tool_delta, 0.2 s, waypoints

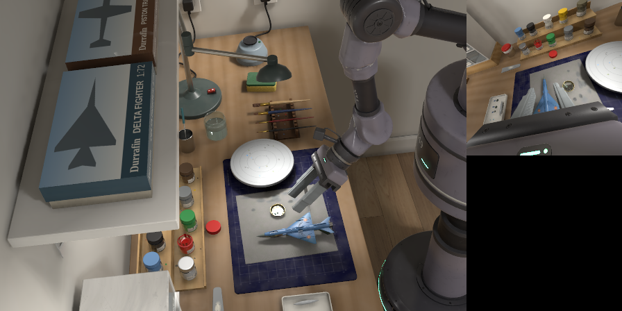R 44 1159 932, -68 70 -21, -14 16 98, 45. Camera 1277, -7 72 69, 100 10 0

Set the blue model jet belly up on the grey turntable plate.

R500500506500500500497
